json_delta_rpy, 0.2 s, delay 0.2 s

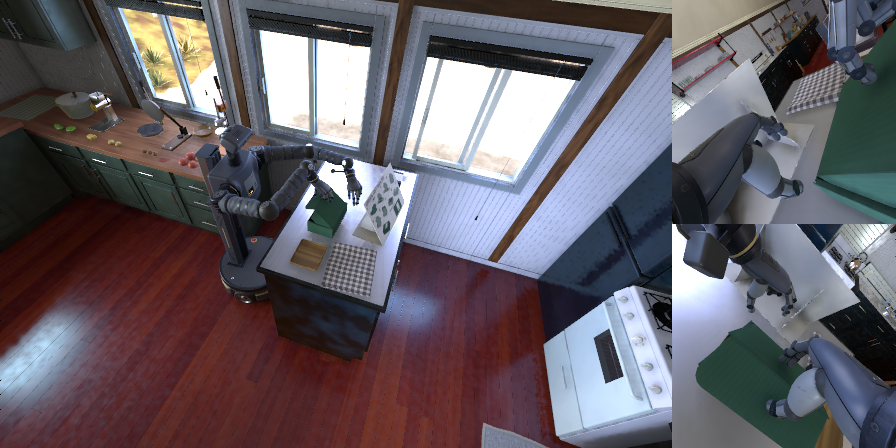R 562 -7 175, -9 0 -100, 100 -1 -9, 60, tips 15 9 125, 24 85 125, 6 84 125, -10 40 66, -21 39 60. L 724 76 123, 14 -26 -96, -54 79 -29, 73, tips 15 -3 124, 24 -91 125, 6 -91 125, -10 -40 66, -22 -39 60. Base. Camera 884 -1241 1327, -13 67 -73, 97 23 4

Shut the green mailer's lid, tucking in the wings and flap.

{"right": {"grip": 0.62}, "left": {"position": {"x": -3.9, "y": -15.9, "z": -12.4}, "rotation": {"roll": 4.5, "pitch": -1.2, "yaw": -6.3}, "grip": 0.75}}
